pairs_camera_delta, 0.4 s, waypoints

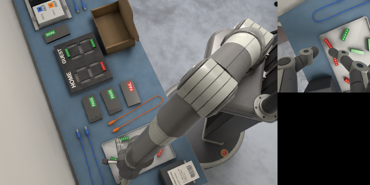R -64 315 1176, -25 46 85, 3 -88 48, 21, tips 0 -24 176, 30 124 157, 0 21 178, -30 119 162. Camera 1365, 0 -31 -95

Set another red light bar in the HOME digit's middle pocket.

position x=+0 y=-8 z=+10 rotation rx=-8.5 ry=+16.0 rz=+27.3 grip=-1 thumb thumb_x=+0 thumb_y=+0 thumb_z=+0 index index_x=+0 index_y=+0 index_z=+0 middle middle_x=+0 middle_y=+0 middle_z=+0 ring ring_x=+0 ring_y=+6 ring_z=-6
